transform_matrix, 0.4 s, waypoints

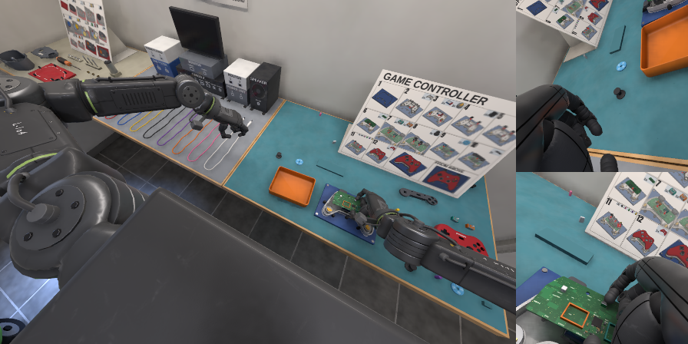R 425 -138 46, 10 29 -95, 99 0 10, 23, tips 14 15 91, 13 63 92, 5 38 54, -8 35 48, -18 35 43. L 432 300 123, 0 0 -100, -64 77 0, 12, tips 14 -22 90, 14 -57 92, 6 -37 63, -9 -34 56, -18 -33 50. Base. Head 29 59. Camera 113 34 565, 45 25 -86, 48 -88 0
right matrix: -0.026 0.995 0.099 0.425 0.956 -0.004 0.293 -0.138 0.292 0.103 -0.951 0.046; gripper: 0.023; thumb: 0.014 0.015 0.091; index: 0.013 0.063 0.092; middle: 0.005 0.038 0.054; ring: -0.008 0.035 0.048; little: -0.018 0.035 0.043
left matrix: -0.769 -0.639 0.002 0.432 -0.639 0.769 -0.002 0.300 0.000 -0.003 -1.000 0.123; gripper: 0.012; thumb: 0.014 -0.022 0.090; index: 0.014 -0.057 0.092; middle: 0.006 -0.037 0.063; ring: -0.009 -0.034 0.056; little: -0.018 -0.033 0.050
base: 0.000 0.000 0.000
head: 0.502 1.024

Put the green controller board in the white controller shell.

right matrix: -0.030 0.995 0.099 0.424 0.938 -0.006 0.347 -0.138 0.346 0.103 -0.933 0.038; gripper: 0.008; thumb: 0.014 0.018 0.090; index: 0.014 0.058 0.090; ring: -0.008 0.034 0.049
left matrix: -0.769 -0.639 0.002 0.431 -0.639 0.769 -0.001 0.300 -0.001 -0.002 -1.000 0.123; index: 0.015 -0.057 0.091; middle: 0.006 -0.037 0.062
